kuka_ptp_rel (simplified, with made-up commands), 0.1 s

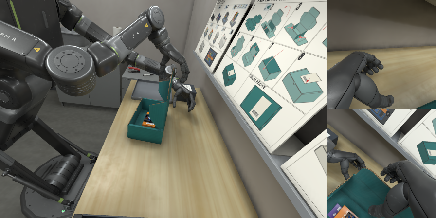R joints 71 3 -57 78 32 -91 48, 574 43 1066, 0 0 -100, 99 13 0, 73, tips 15 4 124, 21 95 126, 4 88 126, -13 90 122, -28 92 108. L joints 53 18 -43 38 105 -45 -8, 656 102 895, -8 -82 -57, -100 9 0, 65, tips 15 -7 124, 21 -87 125, 4 -87 125, -13 -87 122, -28 -90 109. Torso joints 360. Base. Camera 553 -571 1303, 1 84 -55, 99 7 13

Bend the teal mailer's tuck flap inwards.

R: GRIP(96.0)
R: SET_thumb({thumb_x 0.0, thumb_y -2.9, thumb_z -0.5})
R: SET_index({index_x 0.0, index_y 1.1, index_z -0.1})
R: SET_middle({middle_x 0.0, middle_y 2.9, middle_z -0.2})
R: SET_ring({ring_x -0.3, ring_y 2.0, ring_z -0.1})
R: SET_little({little_x 0.1, little_y 2.0, little_z -1.4})
L: GRIP(65.4)
